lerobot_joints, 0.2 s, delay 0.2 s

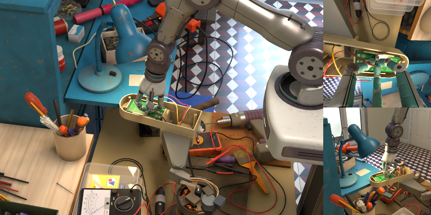R joints 14 61 101 9 13, 456 -98 41, 14 -4 -99, 88 -45 14, 2, tips 0 -10 122, 8 4 121, -4 2 119. Torso joints 686. Camera 310 1024 1103, 7 -73 -68, -99 -13 4
{"j1.pos": 14.0, "j2.pos": 61.2, "j3.pos": 101.2, "j4.pos": 9.1, "j5.pos": 12.6, "grip.pos": 2, "thumb_x.pos": 0.0, "thumb_y.pos": -10.0, "thumb_z.pos": 121.9, "index_x.pos": 7.7, "index_y.pos": 4.4, "index_z.pos": 121.3, "middle_x.pos": -3.8, "middle_y.pos": 2.2, "middle_z.pos": 119.1, "t1.pos": 686.1}

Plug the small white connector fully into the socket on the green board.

{"j1.pos": 14.5, "j2.pos": 62.1, "j3.pos": 100.0, "j4.pos": 9.5, "j5.pos": 12.2, "grip.pos": 0, "thumb_x.pos": 0.0, "thumb_y.pos": -5.7, "thumb_z.pos": 120.0, "index_x.pos": 1.6, "index_y.pos": 1.4, "index_z.pos": 118.2, "middle_x.pos": -3.0, "middle_y.pos": 1.9, "middle_z.pos": 118.6, "t1.pos": 686.0}
